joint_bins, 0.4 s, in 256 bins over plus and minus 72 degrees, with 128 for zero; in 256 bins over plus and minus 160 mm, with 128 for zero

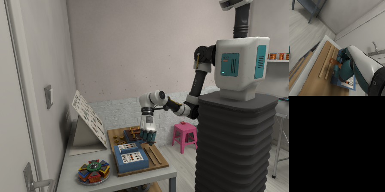R joints 7 6 114 34 -92 -56, 441 -178 63, 17 -8 -98, 45 89 0, 6, tips 17 31 106, 18 59 107, 7 44 67, -10 41 60, -22 41 54. Torso joints 442. Base. Camera 936 461 493, -58 -78 -23, -80 60 -3

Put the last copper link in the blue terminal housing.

120 165 127 164 144 129 7 128 128 128 128 128 128 128 128 128 128 129 127 128 128 128 128 128 128 128
